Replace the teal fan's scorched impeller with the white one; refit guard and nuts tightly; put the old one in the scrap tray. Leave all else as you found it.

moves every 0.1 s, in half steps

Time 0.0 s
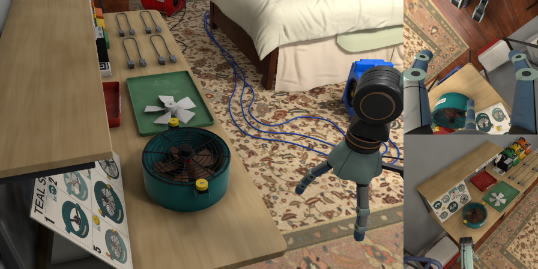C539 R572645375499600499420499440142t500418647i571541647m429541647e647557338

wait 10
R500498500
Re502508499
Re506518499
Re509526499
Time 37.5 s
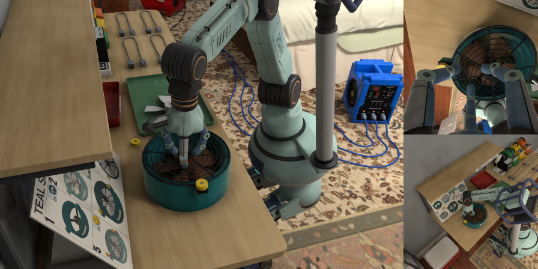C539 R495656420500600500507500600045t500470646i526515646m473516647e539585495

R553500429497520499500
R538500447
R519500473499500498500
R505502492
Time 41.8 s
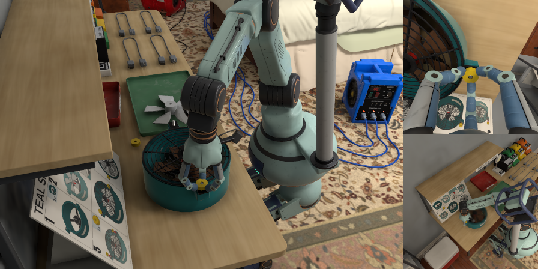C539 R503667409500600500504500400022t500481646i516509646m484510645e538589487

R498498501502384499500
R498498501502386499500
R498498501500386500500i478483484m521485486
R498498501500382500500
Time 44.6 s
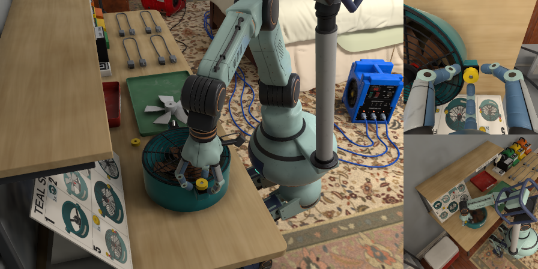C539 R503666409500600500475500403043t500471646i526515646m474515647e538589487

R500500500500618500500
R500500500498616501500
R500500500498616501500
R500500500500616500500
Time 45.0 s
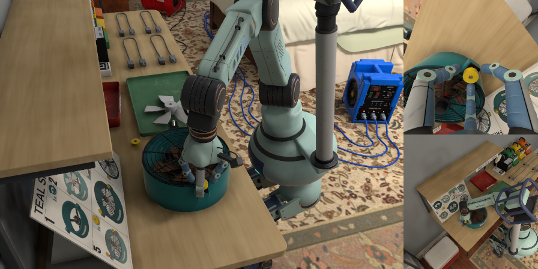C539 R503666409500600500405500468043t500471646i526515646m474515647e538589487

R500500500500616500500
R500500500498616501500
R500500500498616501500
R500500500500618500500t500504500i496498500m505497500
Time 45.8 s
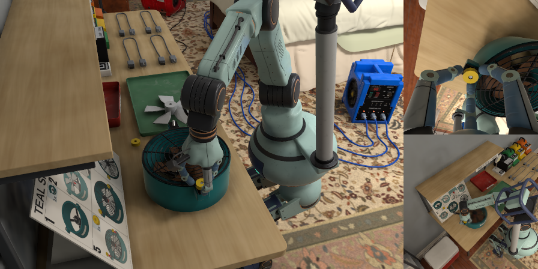C539 R503666409500600500486500599033t500475646i522513646m479512647e538589487

R500500500500568500500t500504500i496498500
Rt500505500i496498500m499500500
R500500500500504500500t500501499i496498500
Ri496498500m499500499
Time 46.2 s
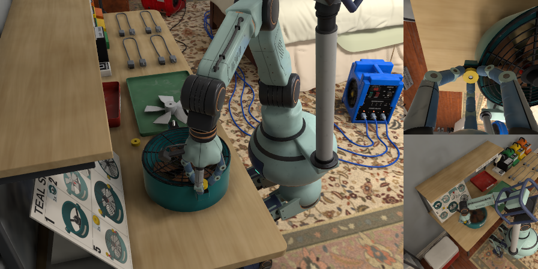C539 R503666409500600500516500599027t500479647i518511647m481511647e538589488

Rt500505498i496497498m506497498
R500500500500490500500t500511496i489493494m514492494
R500500500500450500500t500512496
R500500500502406499500t500513495i487492493m515492493
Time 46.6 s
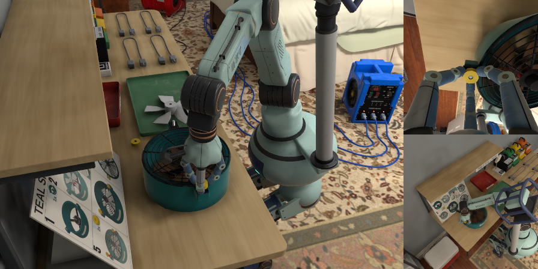C539 R503667409500600499500501600024t500480646i516510646m482509646e538589488

R500500500502386499500t500514494i484489491m518491491
R500500500500380500500t500516492i482488489m520490489
R498498501500382500500t500518491i480486487m522489487
R498498501502382499500t500520490i477485485m525487485
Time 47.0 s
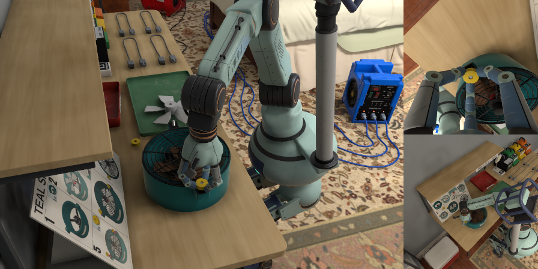C539 R504667409500600500424500565023t500481646i516510646m483509646e538589487

R498500501502380499500t500521489i476484483m526487484
R498498501500382500500
R500498500500382500500
R500498500502380499500
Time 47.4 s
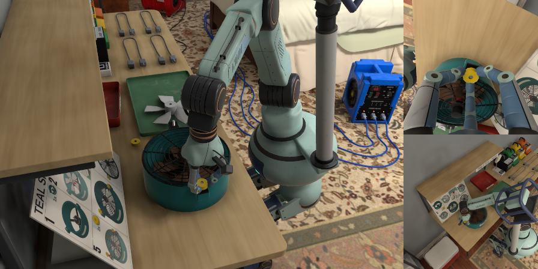C539 R504667409500600500402500481022t500481646i516510646m483508646e538589487

R500498500502380499500
R500498500502378499500
R500498500502382499500
R500498500502382499500
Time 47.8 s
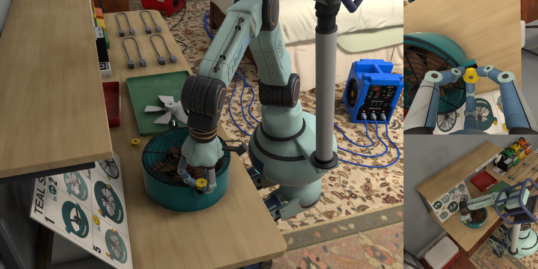C539 R503666409500600501452500412022t500481646i516510646m483509646e538589487

R500498500500378500500
R500498500500380500500
R500498500502382499500
R500498500502382499500i477483483m526488484
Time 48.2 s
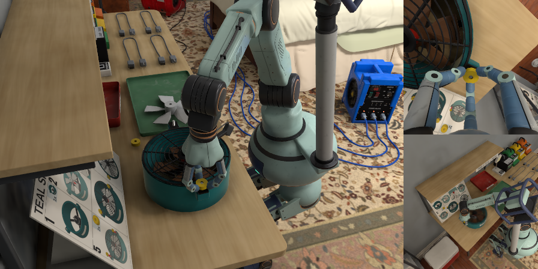C539 R503666409500600500539500408022t500481646i516510646m483509646e538589487

R500498500502380499500
R500498500500380500500
R500498500500380500500
R501498502502380499500
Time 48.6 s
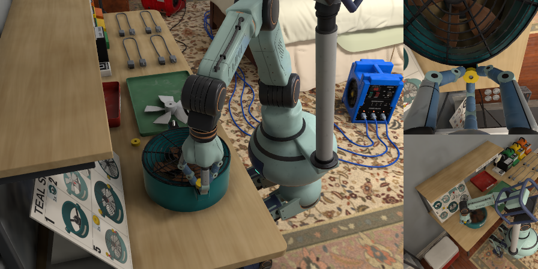C539 R503666409500600500596500473022t500481646i517509646m484509646e538589487

R501498502502380499500
R498498501500382500500
R498498501500380500500
R498498501500390500500t500515492i482487488m520491489
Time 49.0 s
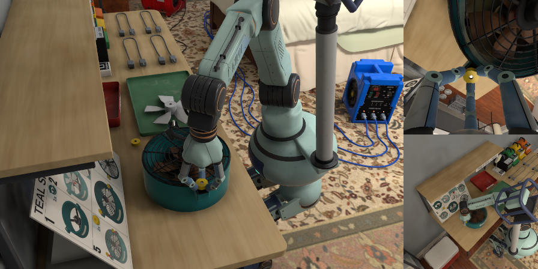C539 R504666409500600500582500558022t500481646i517509646m484509646e538589487

R498498501500430500500t500505498i493495497m507497497
R498498501500480500500t500499500i501500500m499500500
R498500501500510500500t500497500i503501500m498501500
R498500501500530500500t500495500i504502500m496502500
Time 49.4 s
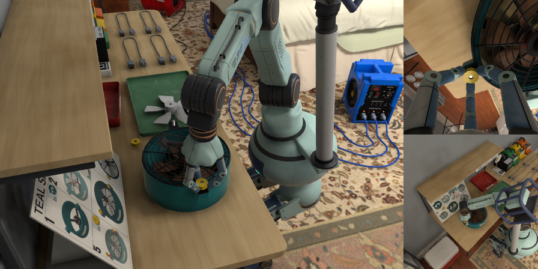C539 R503666409500600499561500579026t500479646i518511646m482510646e538589488

R500500500500566500500t500491500i508504500m493504500
R500500500500598500500m492505500
R500500500500612500500t500496500i504503500m495503500
R500500500500616500500m498501500
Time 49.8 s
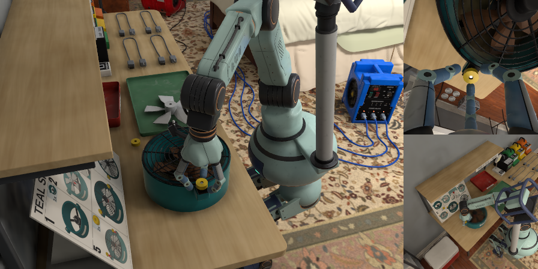C539 R503666409500600500597500524043t500470646i525514646m474515646e538589488

R500500500500616500500
R500500500501616502500
R500500500501618502500
R502500499498616501500
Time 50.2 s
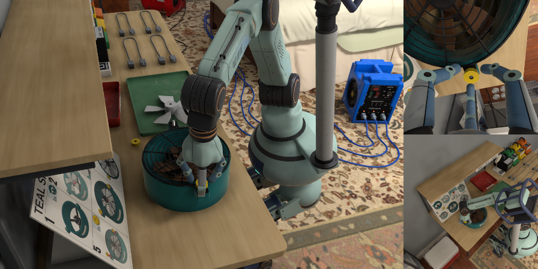C539 R503666409500600501581501441043t500470646i525515646m474515646e538589487

R500500500498616501500
R500500500498618501500
R500500500500616500500
R500500500500616500500
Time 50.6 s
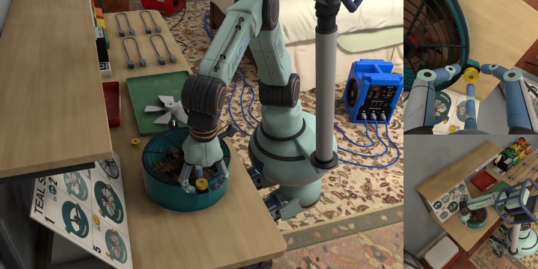C539 R503666409500600500518500402043t500470646i525515646m474515646e538589487

R500500500498618501500
R500500500498614501500
R500500500500616500500
R500500500500618500500
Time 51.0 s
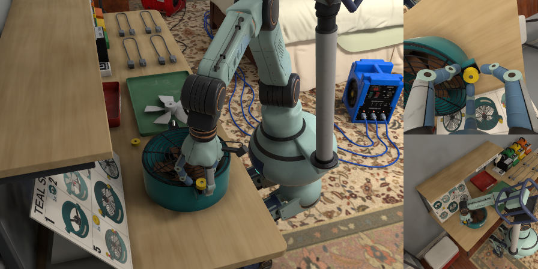C539 R503666409500600500428500430043t500470646i525515646m474515646e538589487

R500500500498618501500
R500500500498616501500
R500500500498614501500
R500500500500616500500
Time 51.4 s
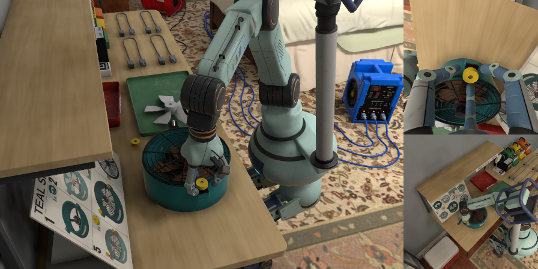C539 R503666409500600500401500511043t500470646i525515646m474515646e538589487

R500500500500616500500
R500500500498616501500t500505500i496498500m504498500
R500500500498614501500
R500500500500618500500i497498500m504498500
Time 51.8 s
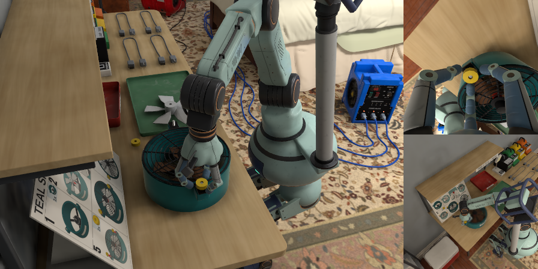C539 R503666409500600500436501577039t500473646i524514646m475514646e538589488

R500500500501616502500t500505500i496497500m504498500
R500500500501608502500m504498500
R500500500498568501500t500505500i496498500m504498500
R500500500500526500500t500500501i496498500m504498500
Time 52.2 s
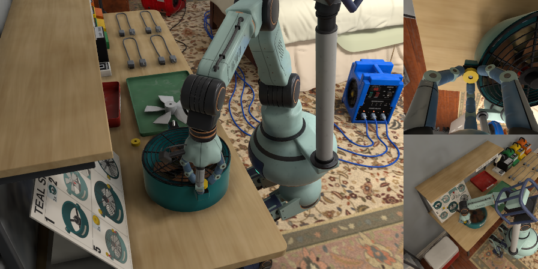C539 R503666409500600500514500599028t500479647i519511646m480511646e538589487

R500500500500504500500t500499500i496498500m504498500
Ri501500500m502499500
Rt500508497i492495496m508495496
R500500500500490500500t500515494i484491491m516491491
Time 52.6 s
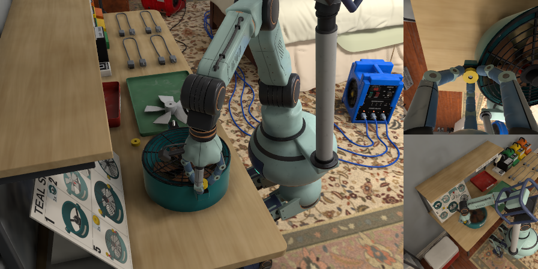C539 R503666409500600500516500599027t500478647i519510647m482510647e538589488

R500500500500450500500i483491491m516491491
R500500500500406500500t500515494i482490490m518490490
R501500502502384499500t500515492i481489489m520489488
R501500502502382499500t500517491i479488487m522488486
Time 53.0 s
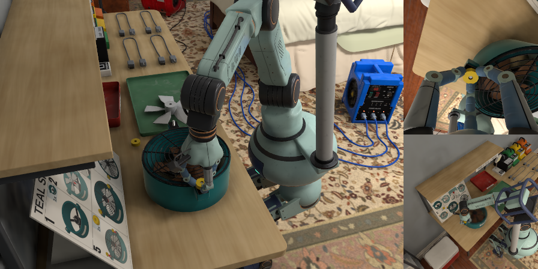C539 R503666409500600499469501595023t500481646i516510646m483510646e538589487

R501498502502380499500t500519490i477487485m524487485
R501498502500380500500t500520490i475486484m525486484
R499498503500382500500i475487484
R499498503502380499500
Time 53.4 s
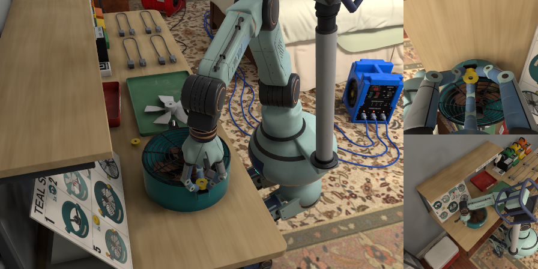C539 R504666409500600500403500526022t500481646i517509646m483510646e538589487

R498498501502380499500
R498498501502380499500
R498498501502380499500
R498498501502380499500
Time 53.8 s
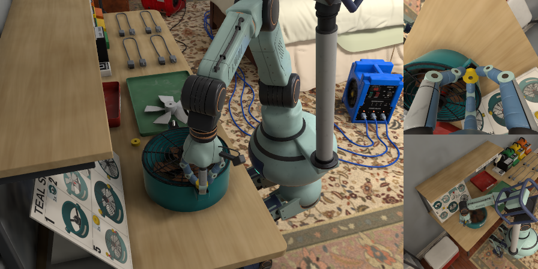C539 R504666409500600501420500440022t500481646i516509646m483510646e538589487

R498498501500382500500
R498498501500380500500
R498498501500380500500
R497498499502382499500
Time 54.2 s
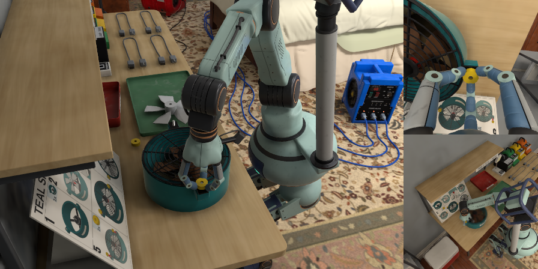C539 R504666409500600500485500401022t500481646i516509646m483510646e538589487

R497498499502382499500
R497498499500382500500
R497498499500382500500
R499498498500382500500
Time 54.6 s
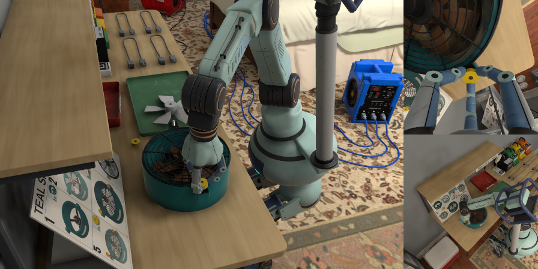C539 R504666409500600500575500434022t500482646i516509646m483510646e538589487

R499498498500382500500
R499498498500380500500
R499498498502382499500i475488485
R500498500502380499500
